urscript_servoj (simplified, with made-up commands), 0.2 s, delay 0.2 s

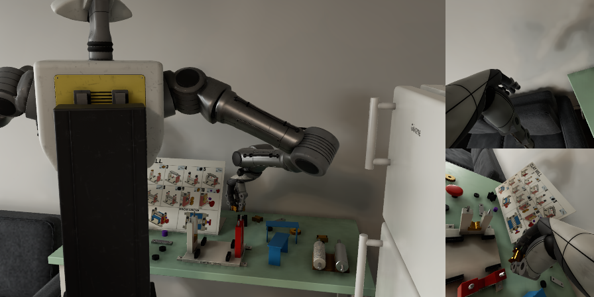R joints -48 55 7 138 48 -42 -3, 279 -442 164, 0 0 -100, 92 40 0, 22, tips 15 31 134, 25 69 135, 7 70 135, -11 69 132. L joints 41 45 -27 124 38 -102 52, 629 241 400, 0 0 -100, -100 0 0, 104, tips 9 10 133, 25 -112 135, 7 -113 135, -11 -113 131. Torso joints 923. Base. Camera -1188 -37 707, 95 -23 -21, -23 -97 1
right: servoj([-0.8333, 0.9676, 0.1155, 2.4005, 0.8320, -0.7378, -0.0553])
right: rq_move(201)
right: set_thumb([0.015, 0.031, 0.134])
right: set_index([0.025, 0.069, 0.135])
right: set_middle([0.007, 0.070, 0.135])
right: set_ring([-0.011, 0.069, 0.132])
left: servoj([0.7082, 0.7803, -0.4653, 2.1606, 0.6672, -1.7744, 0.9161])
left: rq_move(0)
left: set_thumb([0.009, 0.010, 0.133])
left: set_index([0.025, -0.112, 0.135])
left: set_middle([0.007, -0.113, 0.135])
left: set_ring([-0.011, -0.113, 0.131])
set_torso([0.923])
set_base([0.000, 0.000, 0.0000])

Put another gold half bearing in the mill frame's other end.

right: servoj([-0.9878, 1.2262, 0.1697, 2.4147, 1.1512, -0.5433, -0.3794])
right: rq_move(238)
right: set_thumb([0.016, 0.049, 0.129])
right: set_index([0.024, 0.059, 0.132])
right: set_middle([0.007, 0.065, 0.133])
right: set_ring([-0.011, 0.065, 0.131])
set_base([0.000, 0.000, 0.0003])
